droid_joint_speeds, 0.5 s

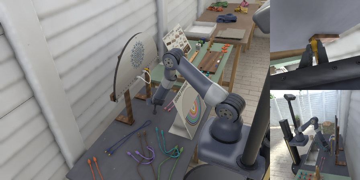R joints 12 65 90 -124 33 -25, 599 -212 66, 52 -57 -64, 75 66 2, 14. Torso joints 511. Base. Camera 28 868 1040, 45 -69 -57, -87 -48 -10

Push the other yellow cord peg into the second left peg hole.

[0.01, -0.13, 0.12, 0.00, -0.01, -0.01, 1.00, 0.000, 0.000, 0.000, 0.000]
